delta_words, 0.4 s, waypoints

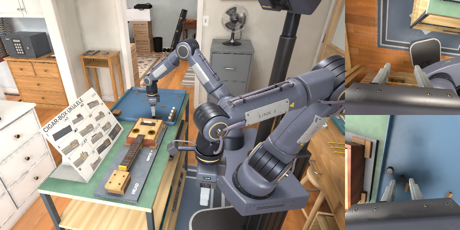R -133 706 1224, 0 100 0, -15 0 99, 32. L 80 490 420, -1 100 1, 16 -1 99, 58. Base. Camera 1606, -1 51 86, 100 2 0

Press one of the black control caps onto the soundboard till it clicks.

R left 1 down 30 tipaway 0 L left 1 tipaway 0 B500500500
